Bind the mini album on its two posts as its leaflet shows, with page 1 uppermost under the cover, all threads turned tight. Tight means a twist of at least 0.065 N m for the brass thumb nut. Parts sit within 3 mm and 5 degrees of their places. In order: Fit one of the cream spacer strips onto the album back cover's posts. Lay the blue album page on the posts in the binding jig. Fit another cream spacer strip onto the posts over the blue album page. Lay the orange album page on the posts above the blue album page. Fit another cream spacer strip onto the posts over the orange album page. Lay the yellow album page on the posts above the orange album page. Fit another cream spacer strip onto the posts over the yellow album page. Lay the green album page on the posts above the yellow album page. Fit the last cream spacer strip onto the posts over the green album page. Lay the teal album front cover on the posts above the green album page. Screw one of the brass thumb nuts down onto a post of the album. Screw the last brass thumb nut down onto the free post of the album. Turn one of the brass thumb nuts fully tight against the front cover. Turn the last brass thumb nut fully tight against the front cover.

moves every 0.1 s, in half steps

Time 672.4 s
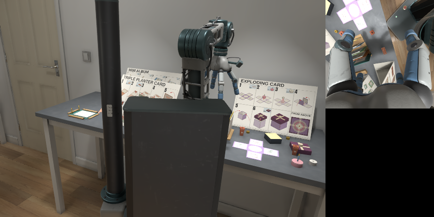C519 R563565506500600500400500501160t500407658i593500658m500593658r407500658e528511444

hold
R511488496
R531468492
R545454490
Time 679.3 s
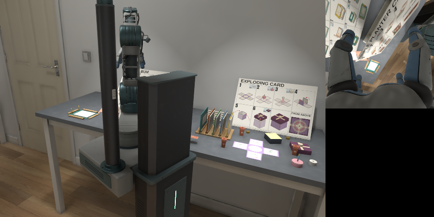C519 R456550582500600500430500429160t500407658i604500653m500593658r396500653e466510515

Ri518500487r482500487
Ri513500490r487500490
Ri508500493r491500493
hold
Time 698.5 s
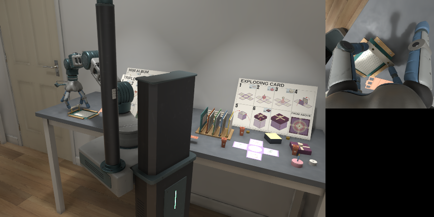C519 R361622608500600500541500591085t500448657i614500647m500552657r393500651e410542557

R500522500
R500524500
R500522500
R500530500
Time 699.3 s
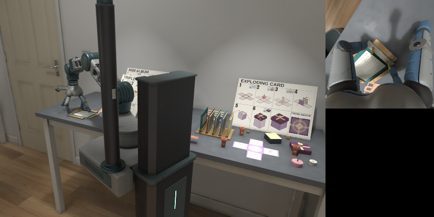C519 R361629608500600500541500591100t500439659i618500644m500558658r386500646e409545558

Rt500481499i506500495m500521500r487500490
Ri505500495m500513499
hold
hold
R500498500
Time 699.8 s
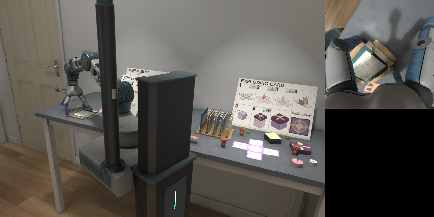C519 R361629608500600500541500591131t500425658i624500639m500575658r376500638e409545558

R500488500
R500474500
R500454500
R502440499
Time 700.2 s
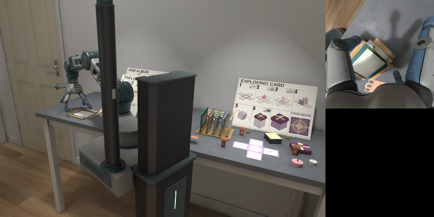C519 R361625608500600500541500591131t500425658i624500638m500575657r376500638e410543557

R502438499
R500444500
R499466498
R499488498
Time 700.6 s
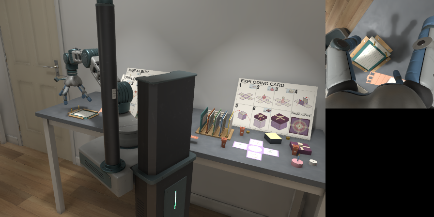C519 R361613608500600500541500591131t500425658i624500638m500575657r376500638e411540556

hold
hold
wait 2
Rt500497501i496500504m500503501r504500504
Rt500491501i486500511m500509501r514500511
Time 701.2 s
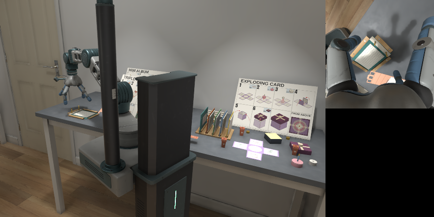C519 R361613607500600500541500591136t500423658i622500640m500577658r378500640e411540556

Rt500486500i476500516m500514500r524500516
Rt500486499i474500515m500514499r526500515
Rm500510499
hold
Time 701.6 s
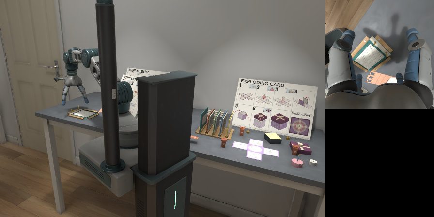C519 R361613607500600500541500591160t500407657i596500656m500593657r404500656e411540556

Ri496500502r504500502
hold
R500496500t500506500i493500500m500493500r507500500
R500474500500496500500t500513500i487500500m500487500r512500500
R503448501500494500500t500512500i488500500m500488500r512500500
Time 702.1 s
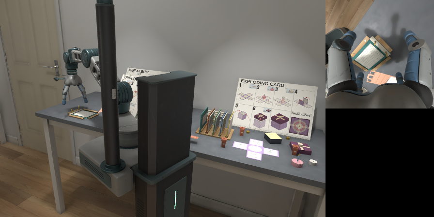C519 R361611607500600500540500592155t500413658i588500658m500587658r412500658e411539555

R506438499500492500500t500511500i488500500m500488500r512500500
R510440497500490500500t500512500i488500500m500488500r512500500
R512442497500490500500t500512500i489500500m500488500r511500500
R510442497502490499500t500511500i489500500m500488500r511500500e487486482
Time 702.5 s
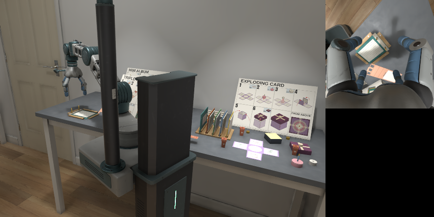C519 R363599607500600500535500594128t500427658i575500658m500574658r425500658e412536554

R515444495500490500500t500512500i489500500m500488500r511500500e478478468
R518446491499490498500t500512500i489500500m500488500r511500500e494478478
R528448489499488498500t500512500i489500500m500488500r511500500e514478489
R533446495500488500500t500512500i488500500m500488500r511500500e520480495
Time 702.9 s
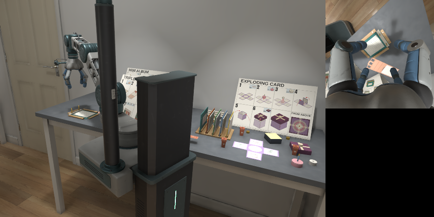C519 R367586606500600500526500596096t500444658i560500658m500558658r440500658e411532550

R545438492501486497500t500512500i488500500m500488500r512500500e528472489
R563424483501478497500t500512500i488500500m500488500r512500500e543458479
R590420479499472498500t500512500i488500500m500488500r512500500
R608430475497470499500t500513500i487500500m500487500r512500500
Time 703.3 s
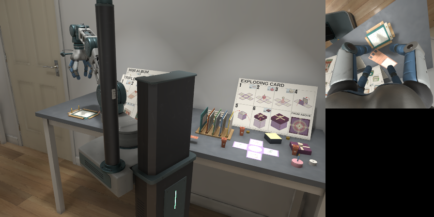C519 R380571603501600501511499599066t500459658i546500658m500544658r453500658e420523545

R613446472497468499500t500513500i487500500m500487500r513500500
R619458470499468498500t500513500i487500500m500487500r513500500
R625468469499466498500t500511500i487500500m500487500r513500500
R627476470499464498500t500506500i487500500m500489500r513500500
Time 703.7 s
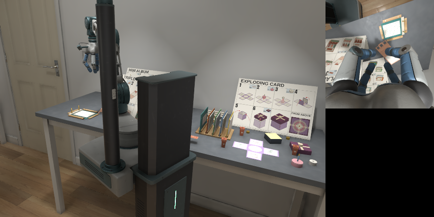C519 R405561596501600501487499599035t500475658i531500658m500529658r469500658e438513534

R626484471498462496500t500503500i494500500m500494500r506500500
R626488471498462496500i495500500m500496500r506500500
R627492468496462497500
R628494467497462499500
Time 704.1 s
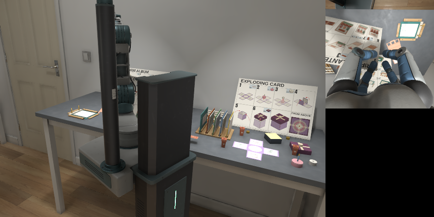C519 R432559589502600501460500592025t500478658i523500658m500522658r477500658e453510522

R627494468499460498500
R627496470501460497500
R627496470500460496500
R627498468500460496500e555504462
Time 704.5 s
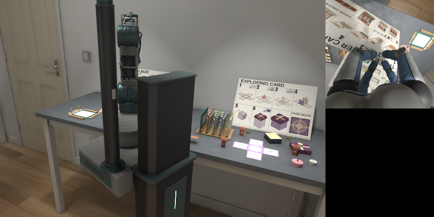C519 R455558583502600502438499579024t500478658i522500658m500522658r478500658e465510512

R626498466500460496500e553506463
R628498465501460497500e547506464
R626500466501460497500
R626500466500460496500
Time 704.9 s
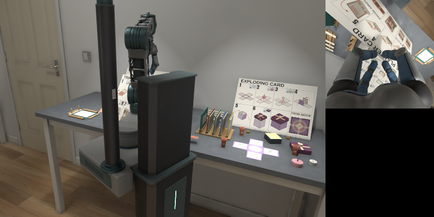C519 R482558576503600504418500557024t500478658i522500658m500522658r478500658e476511503

R626500466500462496500
R626502466503462496500
R626502466503462496500
R628502465502464495500
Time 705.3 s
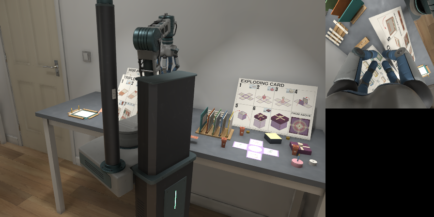C519 R512559567504600507404502528024t500478658i522500658m500522658r478500658e487511497

R627502468504466494500
R626502466504466494500e563492483
R627502464505466496500e568494485
R628506465505470496500e561496493
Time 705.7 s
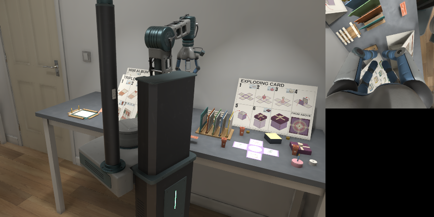C519 R539560560505599510400505503024t500478658i522500658m500522658r478500658e500510494

R624512467502472495500e553498504
R624516467502472495500e549502510
R624522467504474494500e549504514
R622532468504476494500e551506513
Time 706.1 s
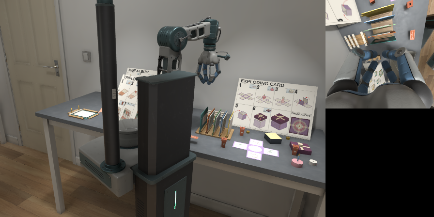C519 R565564553506599513402508482024t500478658i522500658m500522658r478500658e512510496

R615546471502478495500e552508511
R607564473502480495500
R592582478502486495500
R567598483500492496500
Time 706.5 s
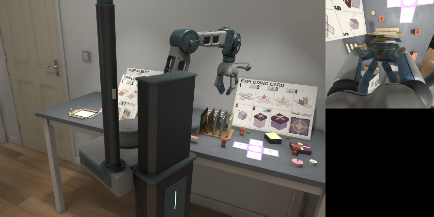C519 R587578547506599516406511467024t500478658i522500658m500522658r478500658e524512498

R541596489
R520580495
R506552499
R501524502
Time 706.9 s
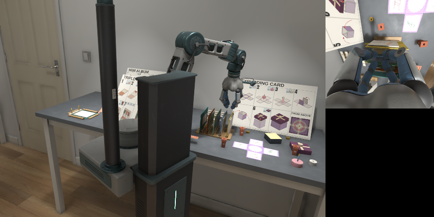C519 R593595545506599516407511466024t500478658i522500658m500522658r478500658e529514500

R498504501501500497500
hold
hold
R492514506
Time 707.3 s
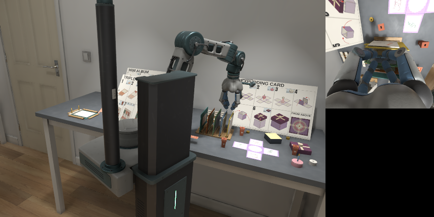C519 R593595545507598516407513466024t500478658i522500658m500522658r478500658e528514499

R484530512
R479548512
R483560510
R489554505
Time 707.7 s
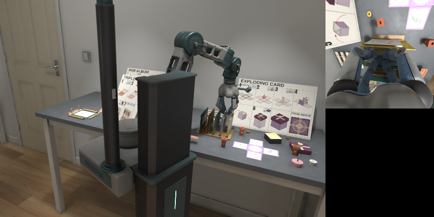C519 R590605547507598516407512466024t500478658i522500658m500522658r478500658e528514502

R495538503
R498518501
hold
R502502499i501500500
Rt500506500i495500500m500494500r506500500
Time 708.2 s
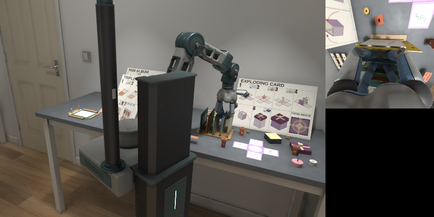C519 R589610548508598516407513466024t500478658i521500657m500522658r478500658e529515503

hold
Rt500506499i495500500m500494499r506500499
Rt500506499i495500500m500494499r506500499
Rt500501499i499500499m500498499r502500499
Rt500503499i496500498m500495498r505500498
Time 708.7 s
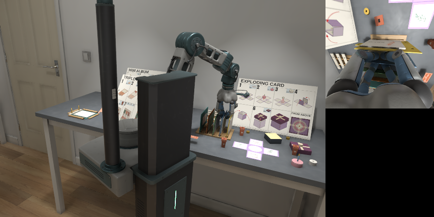C519 R589610548507598516407513466012t500484658i516500658m500516658r484500658e529515503

hold
hold
R500474500
R500442500
R496410502
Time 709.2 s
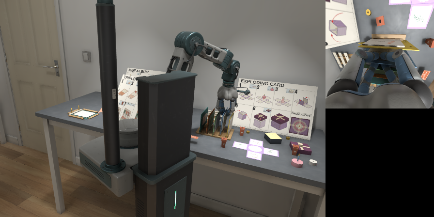C519 R589604548508598516407513466011t500485658i516500657m500515658r484500658e528514502

R492388506
R481378511504498503500e478492482
R467380518506498504500e484494481
R449390527511500504500e487496482
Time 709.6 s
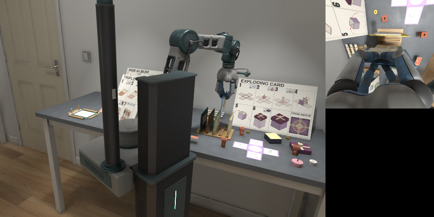C519 R586580550507598518407513466011t500485658i516500657m500515658r484500658e522512498

R429404541515500504500
R412424549519500507500
R403444551522500509500
R394464557527498509500
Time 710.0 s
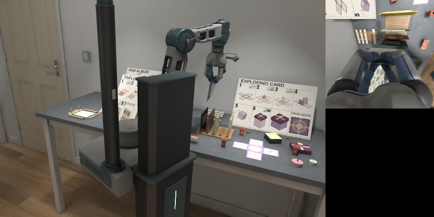C519 R569562560505595531406515468011t500485658i516500657m500515658r484500658e518511496

R388476563529498510500
R385486566531500509500
R389492564531500509500
R387498565533498509500e436504464
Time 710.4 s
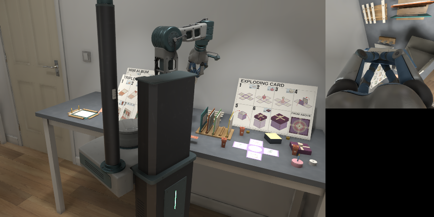C519 R549558573501588548406517471011t500485658i516500657m500515658r484500658e503510491

R388502567533498509500
R390504566531500509500
R391504568531500509500
R391502568528500507500
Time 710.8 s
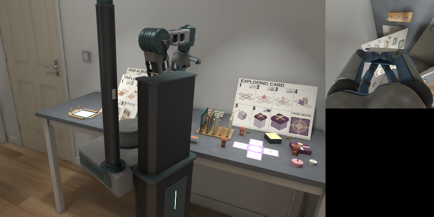C519 R523558590495573569405518475011t500485658i516500657m500515658r484500658e492512485

R392500570525500506500
R391496573522500505500
R392492572520500504500
R392488572518496500500
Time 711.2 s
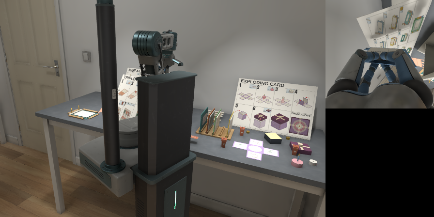C519 R500557605493560579404518477011t500485658i516500657m500515658r484500658e486515485

R392486572517494494500
R391482568517490485500
R387478561516488477500
R383476552513486472500e480494541
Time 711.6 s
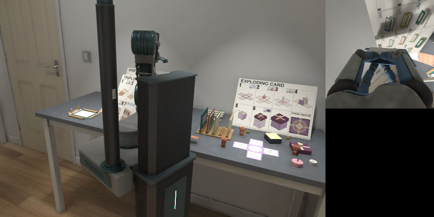C519 R478553620492552585408530473011t500485658i516500657m500515658r484500658e482514492

R379476543510484471500
R375480527506482466500
R370484511504480462500
R369492496501480460500
